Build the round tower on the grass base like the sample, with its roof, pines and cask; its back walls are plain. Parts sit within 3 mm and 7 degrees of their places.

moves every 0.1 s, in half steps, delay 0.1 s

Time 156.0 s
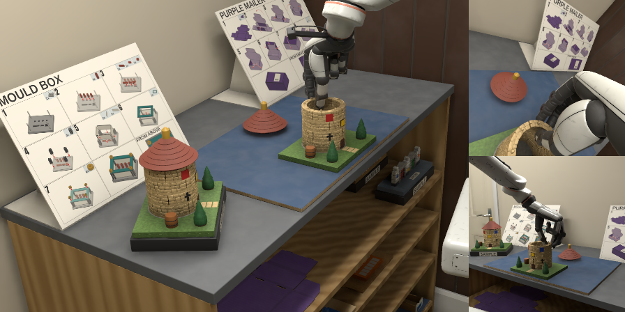C526 R541653631498600503487497599011t521549676i534580678m508581677r486561579l469559572e636553549

R499458504t500492500i500511500m500510500
R479450516500502500500t500495500m500509500r500497510l501497508
R456454532498502499500
R435484548497502497500r500500505
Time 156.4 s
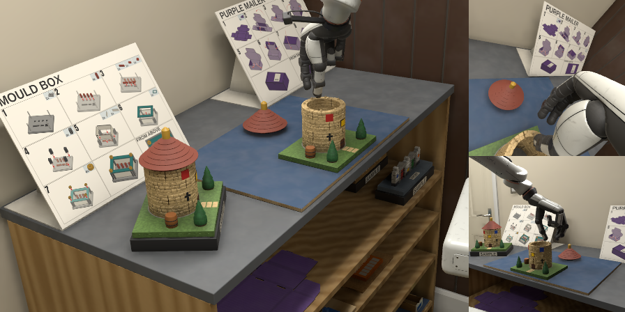C526 R538644633497600503488497599029t521541676i534591678m509591677r486558587l469556579e636553549

R422512560499504497500r500500503l501500502
R419534561498504499500r500500503l501500502
R420538559500504500500l501500503
R426538555500502500500r500499502
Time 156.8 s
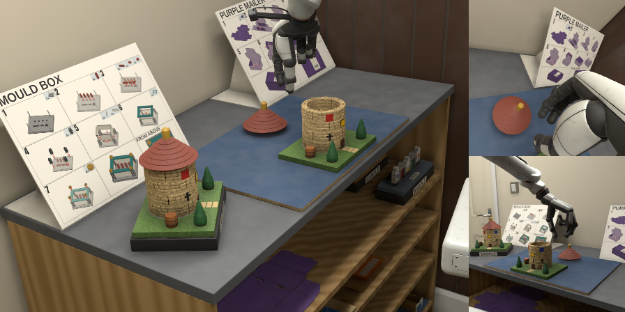C526 R521647646500600500490500600030t521541676i534592678m509592677r486558592l470555582e618555560

R437538547500502500500l500500502
R458534533
R476528519
R490514509
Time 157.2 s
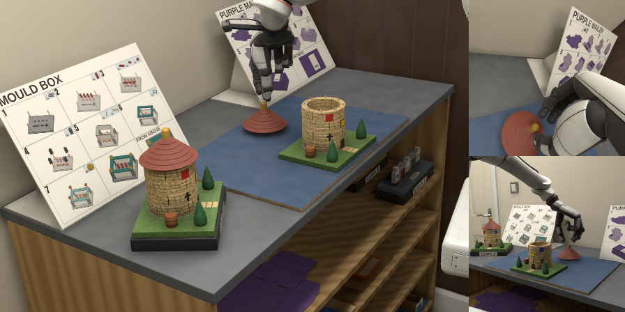C526 R509655655502600499491501600030t521541676i534592678m509592677r486557593l470555585e602561570

R497504501
hold
hold
R502512501t500502500i500497500m500498500
